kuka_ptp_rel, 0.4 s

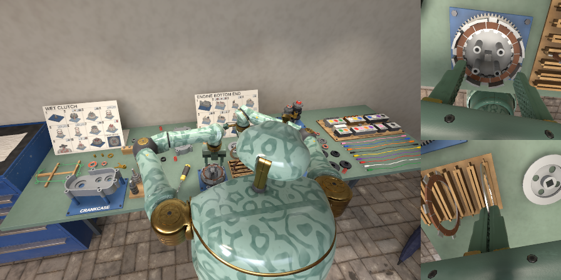R joints 91 24 -77 85 -142 125 107, 537 -111 138, 0 -1 -100, 100 -1 0, 1. L joints 102 23 -93 106 123 -106 109, 444 53 129, 4 -1 -100, -13 -99 0, 63. Torso joints 304. Base. Camera -191 174 865, 74 -12 -67, -17 -99 -1

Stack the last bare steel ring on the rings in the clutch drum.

R: PTP_REL {A1 8.85, A2 -2.39, A3 0.64, A4 -7.48, A5 6.55, A6 9.46, A7 -4.07}
R: GRIP(0.0)
L: PTP_REL {A1 6.06, A2 1.51, A3 9.89, A4 7.07, A5 2.62, A6 -3.30, A7 -14.59}
L: GRIP(49.4)
SET_torso({t1 -1.1})
